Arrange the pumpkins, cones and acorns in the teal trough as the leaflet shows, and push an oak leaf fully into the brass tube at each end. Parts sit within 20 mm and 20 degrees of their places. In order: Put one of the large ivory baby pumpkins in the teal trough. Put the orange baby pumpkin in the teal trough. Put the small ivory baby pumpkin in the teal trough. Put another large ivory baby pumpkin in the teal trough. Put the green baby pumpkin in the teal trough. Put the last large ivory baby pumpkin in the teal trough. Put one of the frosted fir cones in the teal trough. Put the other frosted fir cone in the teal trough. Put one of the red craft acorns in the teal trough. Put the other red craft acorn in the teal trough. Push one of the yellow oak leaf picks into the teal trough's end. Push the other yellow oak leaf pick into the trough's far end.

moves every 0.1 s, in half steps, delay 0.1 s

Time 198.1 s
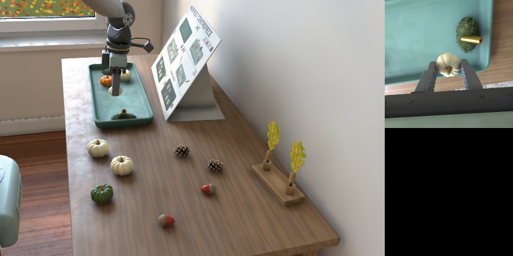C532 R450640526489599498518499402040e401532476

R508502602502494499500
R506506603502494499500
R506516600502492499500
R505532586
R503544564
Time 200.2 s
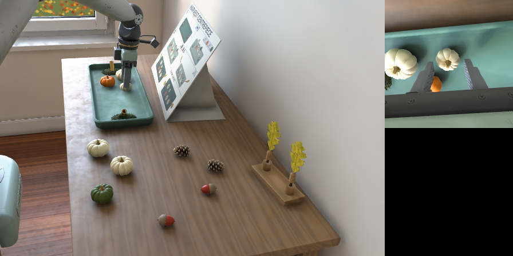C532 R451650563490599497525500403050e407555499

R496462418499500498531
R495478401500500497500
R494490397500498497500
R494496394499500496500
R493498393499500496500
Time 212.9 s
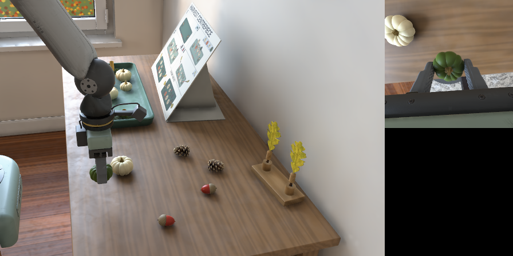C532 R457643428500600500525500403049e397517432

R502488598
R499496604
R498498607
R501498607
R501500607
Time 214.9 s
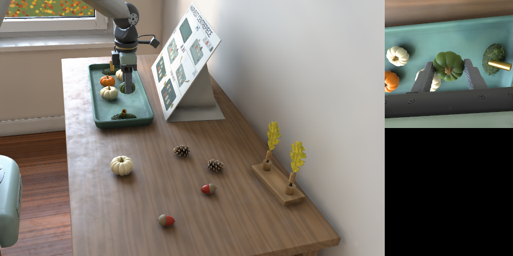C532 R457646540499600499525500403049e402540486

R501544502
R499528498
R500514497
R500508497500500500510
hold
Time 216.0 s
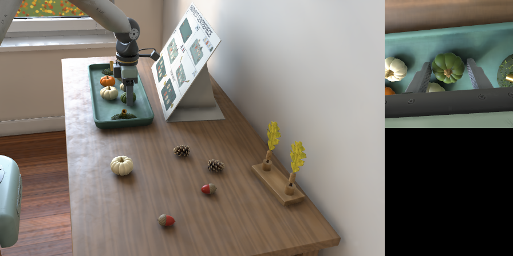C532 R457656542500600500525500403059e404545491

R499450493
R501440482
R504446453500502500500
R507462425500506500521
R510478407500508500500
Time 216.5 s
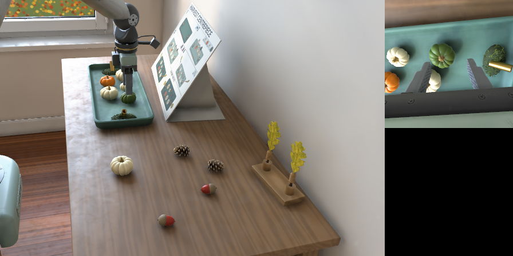C532 R457644536500600500525500403059e401538483

R508490401498508501500
R507496397498510501500
R508498396500510500500
R510500397499508498500
R510500397497508500500
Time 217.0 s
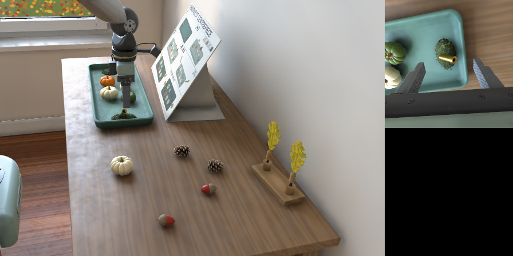C532 R460641509500600501516501401080e400527468

R508500398498510501500
R507500397500510500500
R508500398500508500500
R508500398500508500500
R510502397498510501500
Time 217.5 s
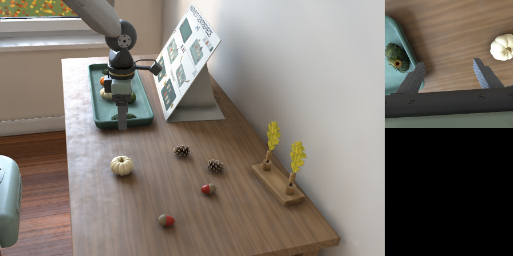C532 R462641480500600501508501400080e400521454

R507506400498510501500
R507514413499508498500
R506520431499506498500
R505522458
R502518480
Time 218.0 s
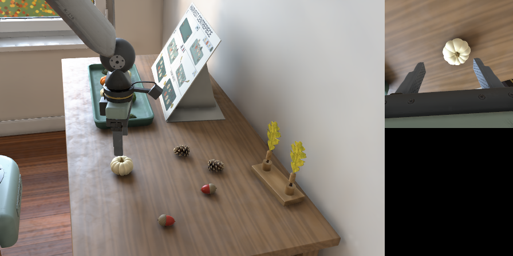C532 R464643455500600501500501400080e402520446

R499510493
hold
hold
R501516502
R501532502
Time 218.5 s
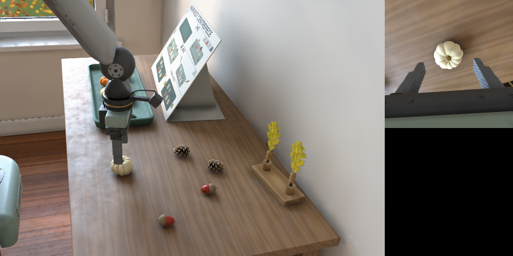C532 R464646452500600500500500400080e403520447

R500546500
R500550500500500500489
R501540502
R500524500500500500479
R499512498
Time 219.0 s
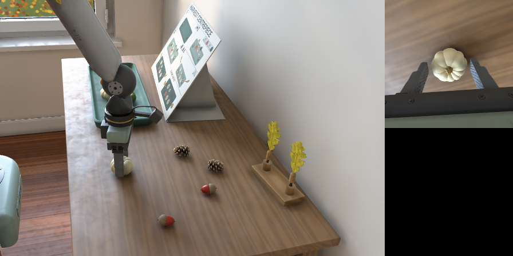C532 R464657453500600500500500400069e412525453

hold
R500508500
R500506500500500500492
R500500500
R500490500
R500466500
R500446500
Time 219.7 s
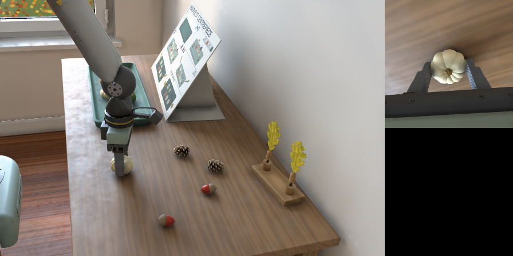C532 R464656453500600500500500400055e412525453

R500446500
R500456500
R500474500
hold
hold
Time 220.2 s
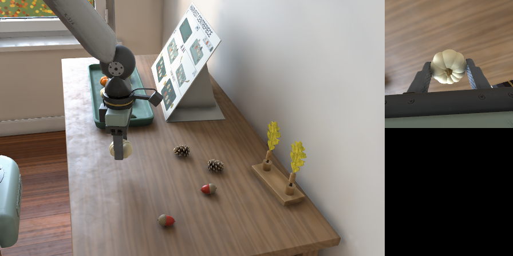C532 R464645453500600500500500400055e403520446

hold
R498490507
R495478519
R488476548
R480482578
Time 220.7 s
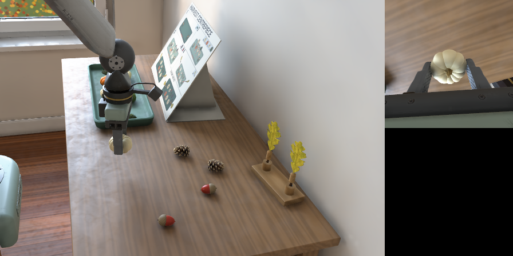C532 R463642456500600500500500400055e401519445

R474488593
R474494598
R473498601
R473500601
R473500601
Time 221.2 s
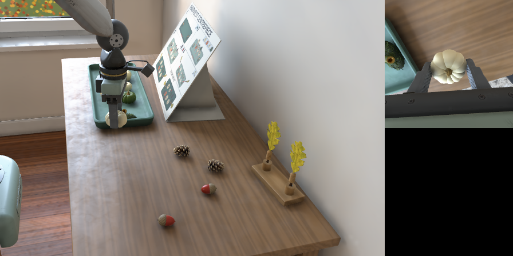C532 R456640482500600499500499400055e397520451

R473500601
R473500601
R473502601
R472508599
R475514597
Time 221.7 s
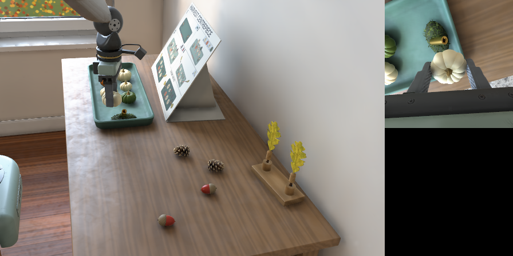C532 R449640511500600500500500400055e394524464

R478528582
R483544562
R492554535
R498554510
R500540500
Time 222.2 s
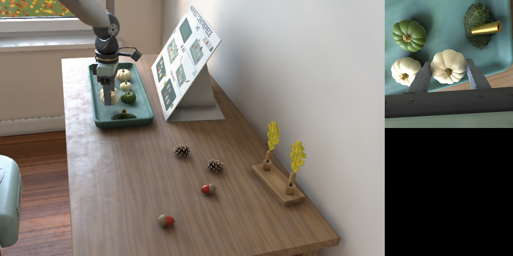C532 R444651528500600500500500400055e394533479

R502526499
R502512499
R500508500500500500510
hold
hold
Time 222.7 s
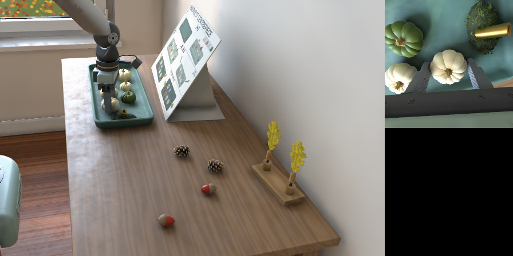C532 R445656528500600500500500400066e396535482

hold
hold
hold
R499484498
R500468497
R506450495
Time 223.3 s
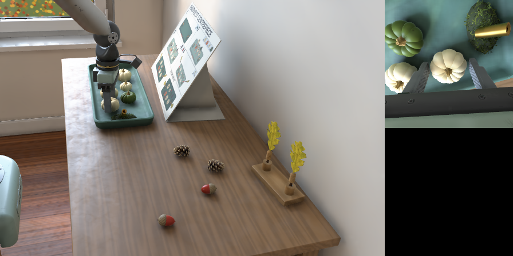C532 R444654527500600500500500400065e396535482

R516440487
R535448467500502500500
R557462446500502500490
R570478434500502500500
R573490428500502500500
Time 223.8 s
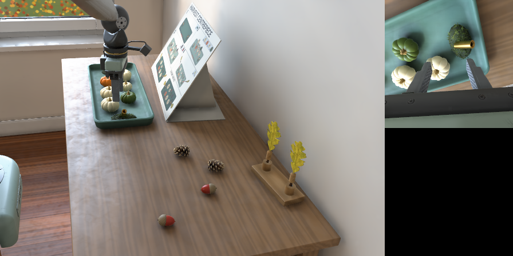C532 R454641518500600500499500400055e396529473

R575498427500504500500
R576500429
R576500429498502501500
R575500427498504501500
R576500429
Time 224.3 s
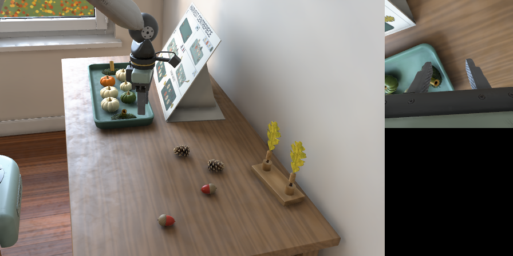C532 R475640498499600500496500400055e407529468

R576502429499502498500
R575506427499504498500
R572510429
R563520441
R550528454500502500500
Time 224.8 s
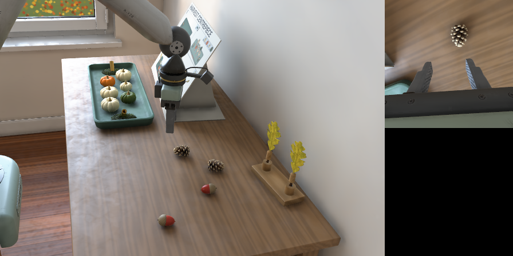C532 R496642478500600500493500400055e420533466

R529528472
R511524488
hold
R500504500
hold
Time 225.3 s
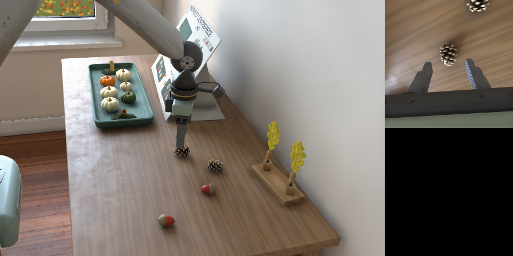C532 R501648473500600500492500400055e428538465

R500500500
R500502500
R500512500502496499500
R502526499500490500500
R502538499500492500500
R501544502500494500489
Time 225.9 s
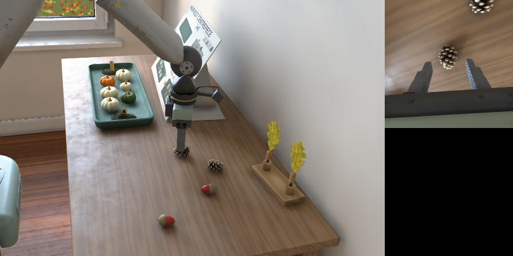C532 R501652473500600500497500400055e429539466

R500536500
R502522499500500500471
R500510500
R500506500
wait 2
R500500500
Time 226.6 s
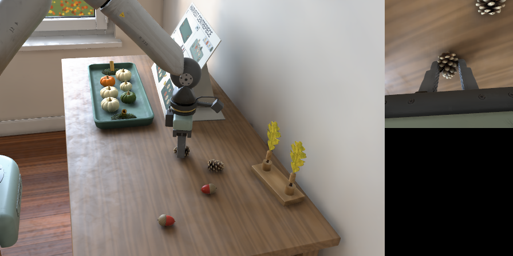C532 R502658473500600500498500400031e432542467

R500490500
R500466500
R500446500
R500444500
R500454500
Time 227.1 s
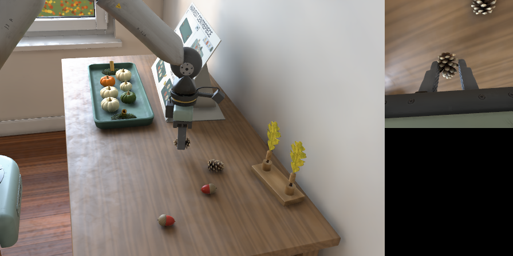C532 R502650473500600500498500400031e429539465

R500474500
hold
hold
hold
R495490507
R488478517
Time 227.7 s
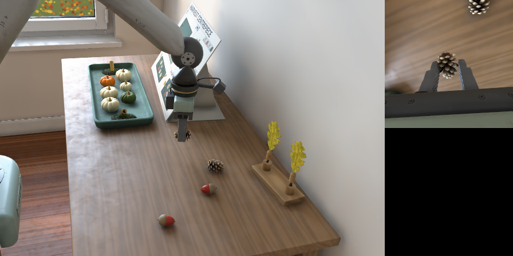C532 R501645473500600500498500400031e427537464

R473476540500498500500
R458480562500496500500
R447486578500494500500
R446492582500494500500
R442498585500494500500
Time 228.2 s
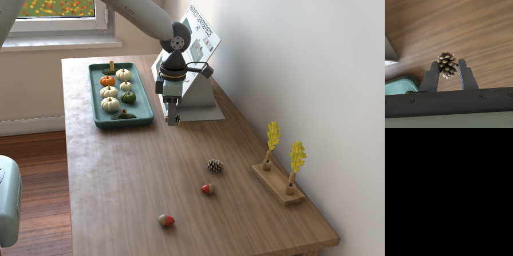C532 R493640486500600500501500400031e418533466

R441500586500492500500
R442500585500492500500
R445500585501494502500
R444500586501494502500
R442500585500494500500
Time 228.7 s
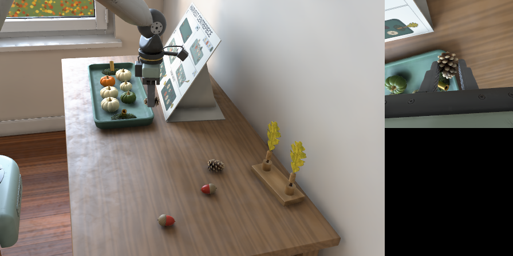C532 R477640510500600500508500400031e409533473

R442502585500494500500
R444502586500492500500
R442500585500492500500
R442500585502494499500
R442500585503494500500
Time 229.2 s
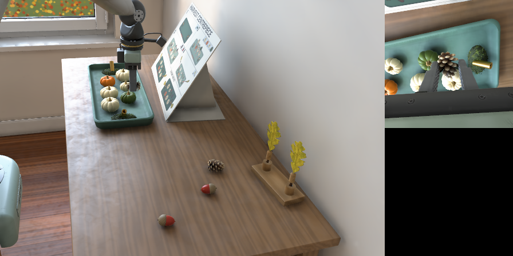C532 R460640534500600499514499401031e402536482

R442500585501494502500
R442500585500494500500
R442500585500492500500
R444500586500492500500
R444502586500494500500
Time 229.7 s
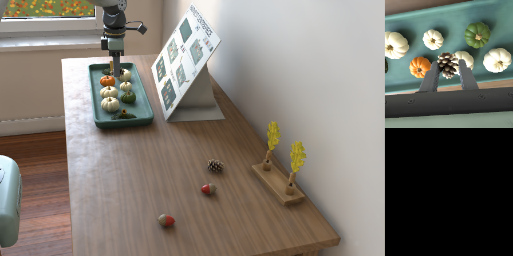C532 R444640558500600500520500402031e396543491

R442508585502494499500
R444516581503494500500
R454532568
R466548550
R481556528
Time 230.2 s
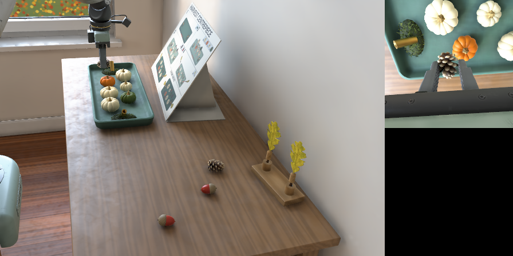C532 R429644580500600500525500403031e392556503

R495554509
R502540499500500500500
R502526499
R500514500
R500506500500500500510
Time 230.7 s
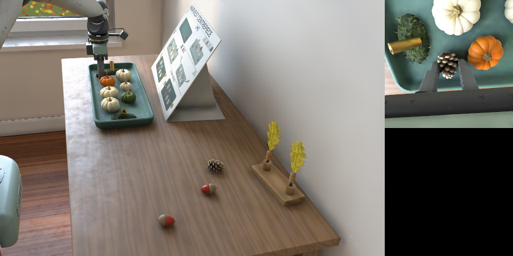C532 R427656583500600500525500403031e392563507

R500506500500500500507
hold
hold
hold
hold
R500486500
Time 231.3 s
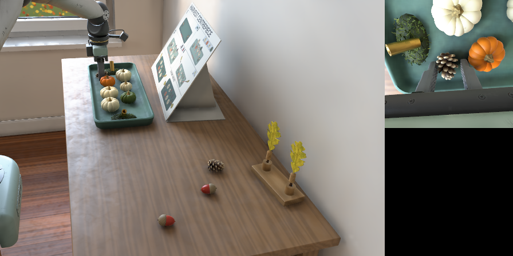C532 R427657583500600500525500403038e392563507

R500470500
R503450495
R512438486
R531444462500502500500
R548460438500504500517
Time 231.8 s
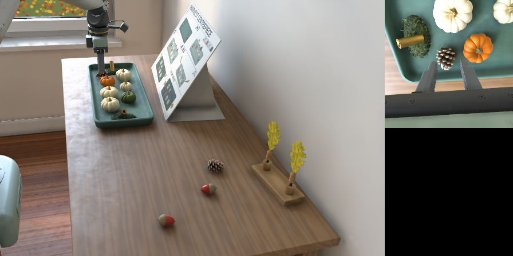C532 R428646582500600500525500403038e391558504

R558478425500506500500
R561490420498508501500
R564496417498508501500
R564498417499508498500
R563500419499510498500
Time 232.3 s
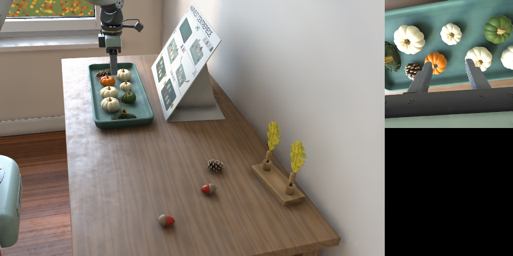C532 R444640562500600500520501402055e396546493

R563500419500510500500
R564500417500508500500
R563500419498508501500
R563500419498508501500
R563500419500508500500
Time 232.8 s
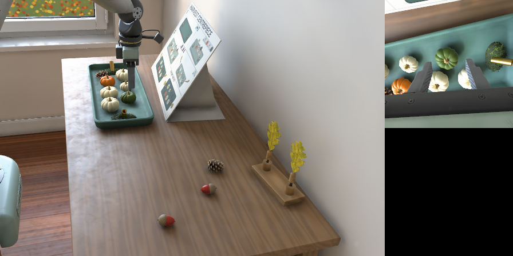C532 R462640539500600500511500401055e403539484

R563498419499510498500
R564500417499510498500
R563500419500508500500
R563500419500508500500
R564500420500508500500
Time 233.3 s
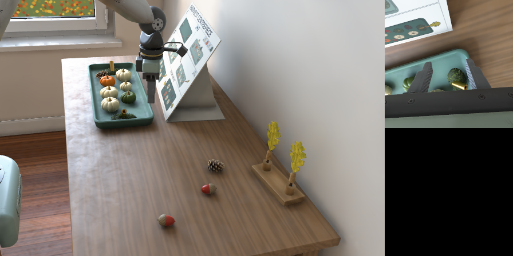C532 R479640516500600500503500400055e412536477

R563500419500508500500
R564500417500510500500
R563500419500510500500
R563500419500508500500
R563500419499508498500
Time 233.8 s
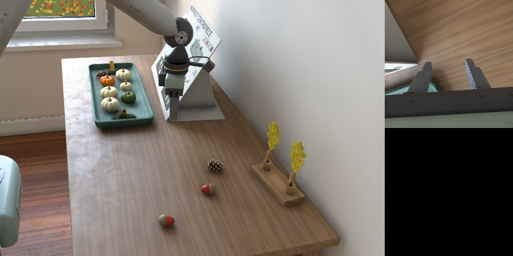C532 R497640493500600501494501400055e422537470

R563502419499510498500
R563500419500510500500
R564504417500508500500
R563512421500508500500
R551522433500506500500
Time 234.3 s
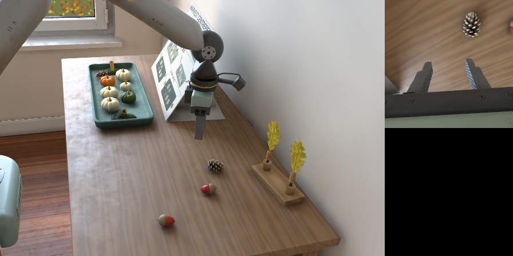C532 R515641470500600500486500401055e434542463

R538528449
R523528471499502498500
R511522488
R503512497
hold
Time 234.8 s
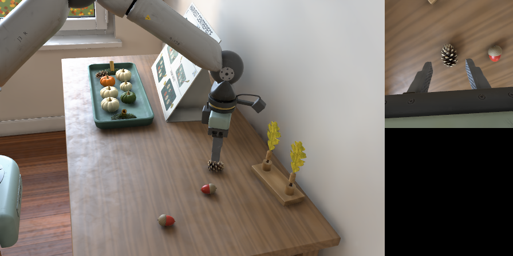C532 R524647458500600500482500402055e444548460

hold
hold
R500504500500494500500
R499510498500488500500
R499518498500480500500
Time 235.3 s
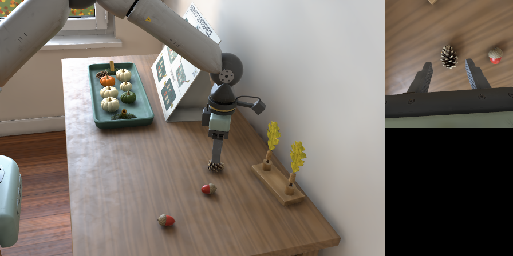C532 R524649458500600500486500401055e444548460

R500524500500474500500
R500532500500480500500
R499536498500490500489
R500530500500496500500
R500522500500498500481
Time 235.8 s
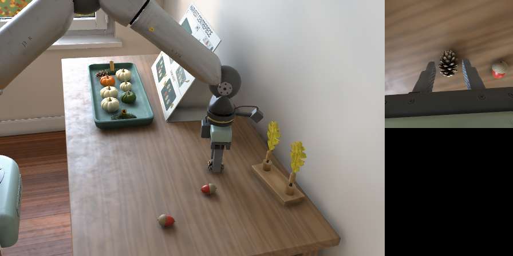C532 R524657458500600500501500400044e446550459

R500514500500500500500
hold
hold
R500506500500500500493
R500500500500500500504
R500490500
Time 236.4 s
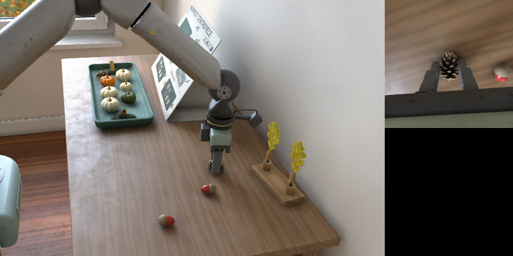C532 R524658458501600500502500400031e447551459

R500466500
R500446500
R499446498
R500454500
R500474500
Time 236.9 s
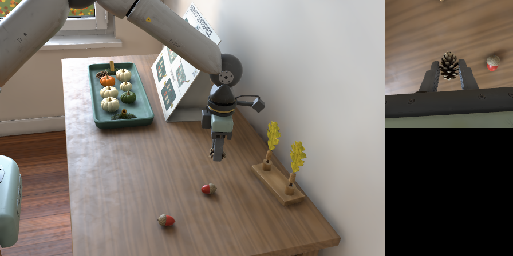C532 R524647458500600500502500400031e444547458

hold
hold
R495490507
R485478517
R466474540500496500500
